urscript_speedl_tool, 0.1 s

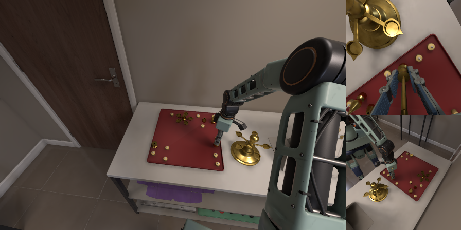R 244 647 472, 0 100 0, -49 0 -87, 27. Camera 726, 0 70 71, 100 0 0

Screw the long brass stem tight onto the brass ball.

speedl(in_tool([0.005, -0.001, -0.152, 0.00, 0.00, -0.09]), a=5)
rq_move(255)
